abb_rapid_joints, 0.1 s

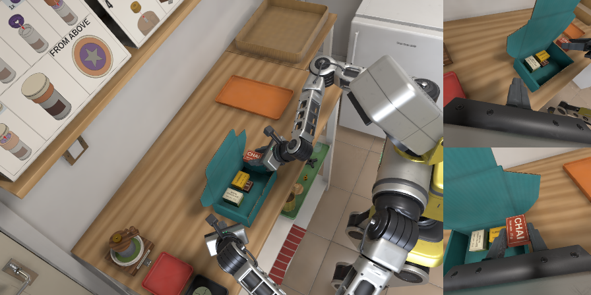R joints 90 13 -101 108 -143 92 105, 497 -1 111, 77 -7 -63, -9 -100 0, 41. L joints 25 61 -9 106 -88 70 -29, 490 288 152, 50 -58 -65, -76 -65 0, 0. Torso joints 427. Base. Camera 134 677 1203, 36 -49 -79, -90 -40 -16
T_ROB_R: MoveAbsJ [90.1,12.8,-101.1,108.2,-143.2,91.7,105.0], vmax, fine, tool0;
T_ROB_R: g_MoveTo 41.1;
T_ROB_L: MoveAbsJ [25.2,61.4,-9.0,105.8,-87.8,69.7,-28.9], vmax, fine, tool0;
T_ROB_L: g_MoveTo 0.0;
Set_torso [426.5];
Set_base [0.0,0.0,0.0];

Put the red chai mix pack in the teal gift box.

T_ROB_R: MoveAbsJ [88.7,2.9,-99.3,98.2,-141.9,92.4,104.1], vmax, fine, tool0;
T_ROB_R: g_MoveTo 35.6;
T_ROB_L: MoveAbsJ [25.1,61.4,-8.9,105.8,-87.7,69.6,-28.9], vmax, fine, tool0;
T_ROB_L: g_MoveTo 0.3;
